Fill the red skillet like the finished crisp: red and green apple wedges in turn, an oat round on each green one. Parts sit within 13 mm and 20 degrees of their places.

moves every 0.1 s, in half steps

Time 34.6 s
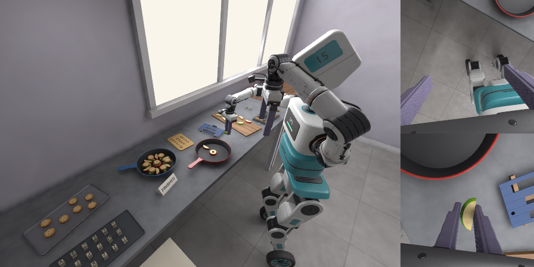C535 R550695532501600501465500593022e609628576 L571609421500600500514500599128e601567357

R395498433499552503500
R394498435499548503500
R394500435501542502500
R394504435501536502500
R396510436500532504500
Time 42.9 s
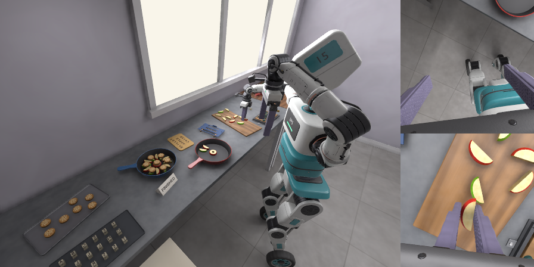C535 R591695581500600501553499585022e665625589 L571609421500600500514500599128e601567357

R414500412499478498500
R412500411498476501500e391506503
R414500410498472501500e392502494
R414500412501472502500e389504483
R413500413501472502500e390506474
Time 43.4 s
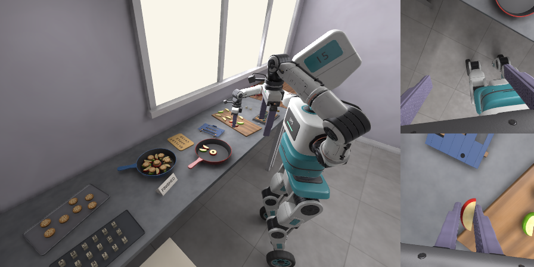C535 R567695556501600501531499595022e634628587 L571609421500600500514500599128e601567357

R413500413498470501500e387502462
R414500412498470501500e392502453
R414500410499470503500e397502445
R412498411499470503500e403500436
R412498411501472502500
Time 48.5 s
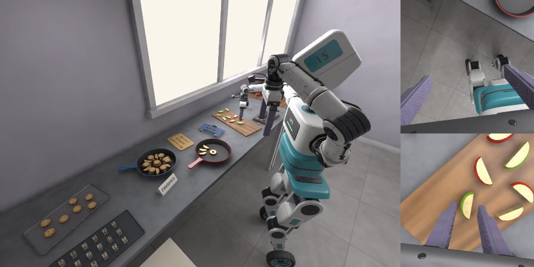C535 R589698591500600501519499598037e663625589 L571609421500600500514500599128e601567357

hold
R500512500
R499524498
R497534499
R500538500
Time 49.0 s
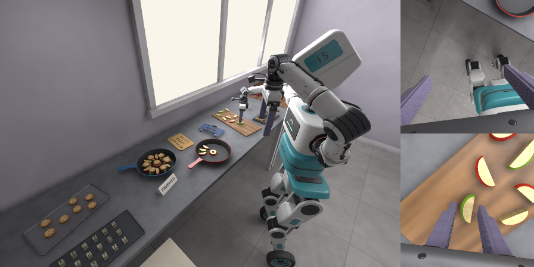C535 R589704591500600501519499598037e663626589 L571609421500600500514500599128e601567357

R500534500
R500526500
R500518500
R500510500
R500506500
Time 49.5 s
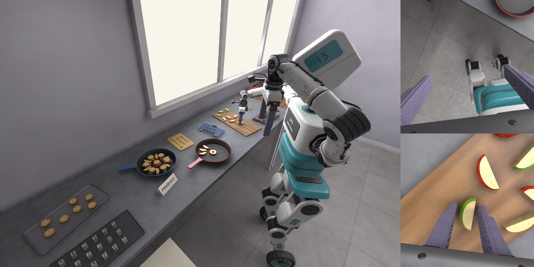C535 R589710591500600501519499598037e662626589 L571609421500600500514500599128e601567357

R500502500
hold
R500500500498500501483
hold
hold
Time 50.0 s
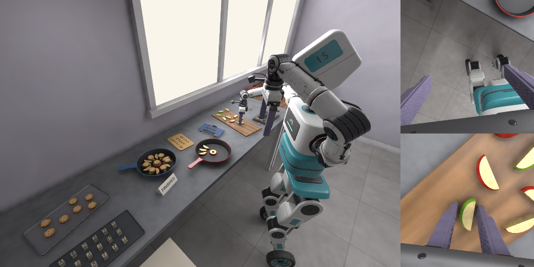C535 R589710591500600500519500598024e662626589 L571609421500600500514500599128e601567357

hold
R500498500
R500494500
R500486500500500500497
R500474500
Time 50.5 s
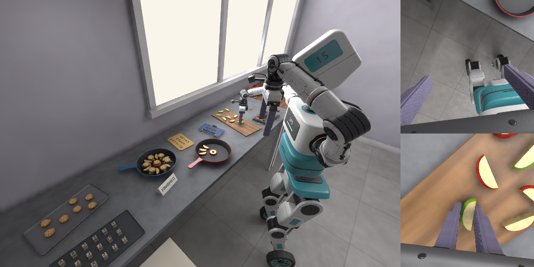C535 R589708591500600500519500598022e662626589 L571609421500600500514500599128e601567357

R500464500
R500462500
R500466500
R500480500
hold
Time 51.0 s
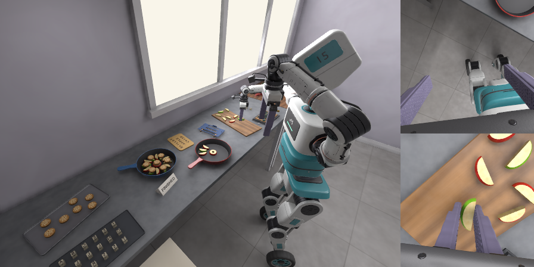C535 R589700591500600500519500598022e663625589 L571609421500600500514500599128e601567357

hold
R500500500
R499498498
R495490493500498500500
R486482482500496500500
R471480460500492500500
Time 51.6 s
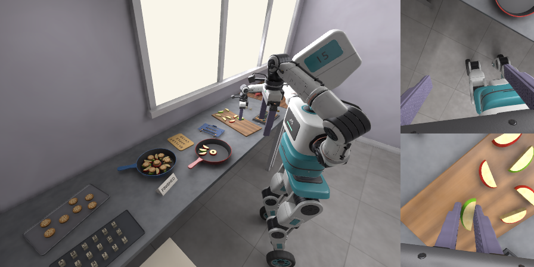C535 R587697588500600500517500598022e662625589 L571609421500600500514500599128e601567357

R456484440502488499500
R440490421502484499500
R430496408500480500500
R427500400498478501500
R426500398498474501500
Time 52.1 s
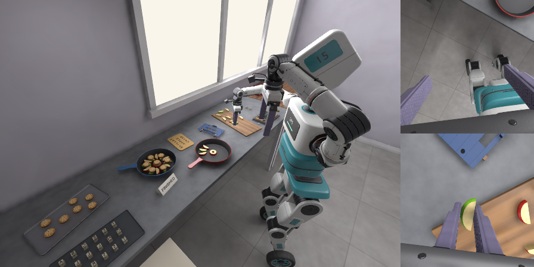C535 R569695563500600500499500600022e642629589 L571609421500600500514500599128e601567357

R427500400500470500500e396508478
R426500403500468500500
R425500401500466500500
R427500400498466501500
R427498400499466503500
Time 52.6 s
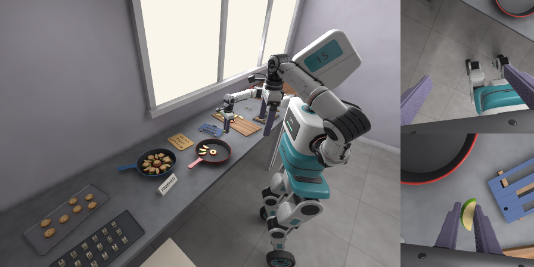C535 R548695535501600500467500595022e613632578 L571609421500600500514500599128e601567357

R427498400501466502500
R425500401501468502500
R425500401498468501500
R427500400498470501500
R425500401499472503500
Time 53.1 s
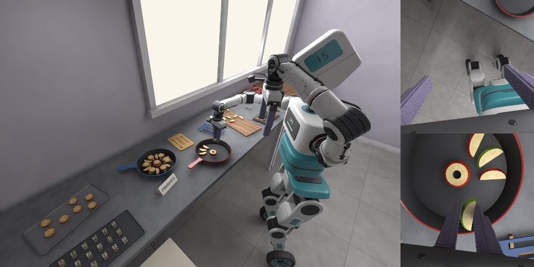C535 R528695507501600500440500580022e589632555 L571609421500600500514500599128e601567357

R425504401499476503500
R426510403499480503500
R436524416502486504500
R449538434502490504500
R466550460499492503500
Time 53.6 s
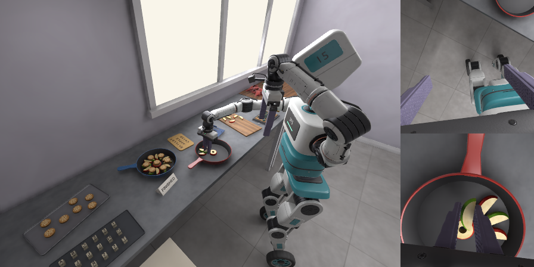C535 R512701484501600501428500570022e576632523 L571609421500600500514500599128e601567357

R482554482
R491546495499498503500
R497534499
R498522501
R498514501500500500505
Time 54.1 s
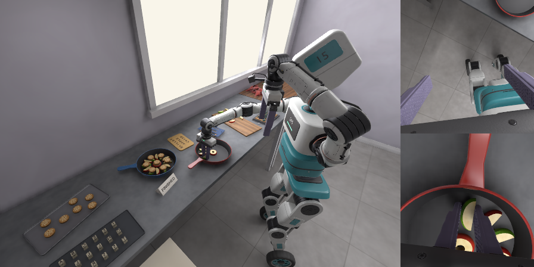C535 R510711483500600500427500569022e576637518 L571609421500600500514500599128e601567357

R500508500
hold
hold
hold
hold
R500484500
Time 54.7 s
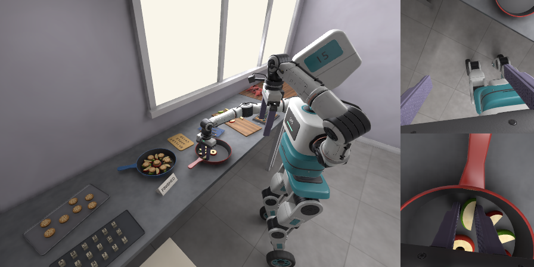C535 R510712483500600500427500569027e576638517 L571609421500600500514500599128e601567357

R501466502
R506448510500502500500
R514438524500502500510
R527442551500504500500
R542456578500506500500
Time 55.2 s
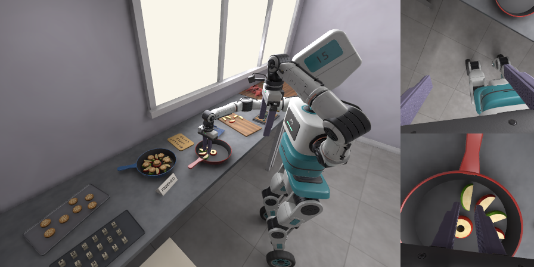C535 R513698489499600500428499570027e577632529 L571609421500600500514500599128e601567357

R555476598499506498500
R562492611499508498500
R565500616499512498500
R567502617501514497500
R567502617501514497500
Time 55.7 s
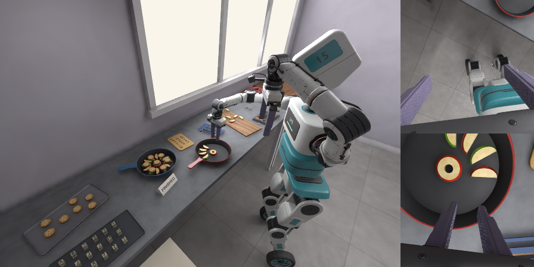C535 R530695519499600500435499576037e593632560 L571609421500600500514500599128e601567357

R565502616499514498500
R565502616499514498500
R567502615501514497500
R564500614501514497500
R564500614499514498500e587488544
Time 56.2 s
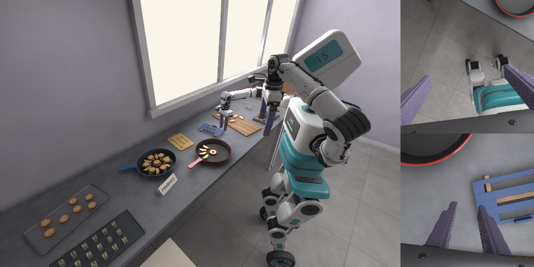C535 R548695551499600500446499584037e617631580 L571609421500600500514500599128e601567357

R565500616499514498500e589488537
R564500614500514500500e583490529
R564502614502512499500e580492521
R561502613502510499500e571492514
R556504600
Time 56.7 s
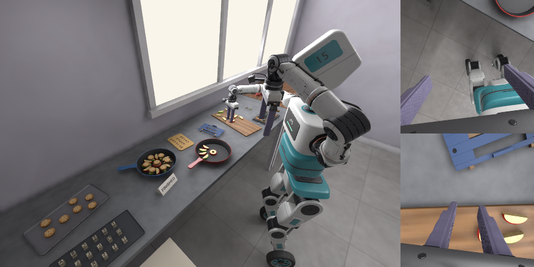C535 R565695584499600500457500590037e640628589 L571609421500600500514500599128e601567357

R547508584502506499500
R532512558
R518514534500502500500
R506510515
R502504506
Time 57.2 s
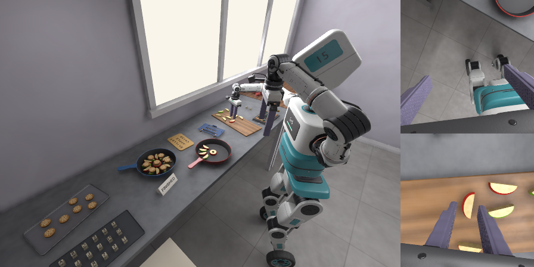C535 R573698598499600500460500591037e648628589 L571609421500600500514500599128e601567357

hold
hold
R499512498
R499524498
R500534500
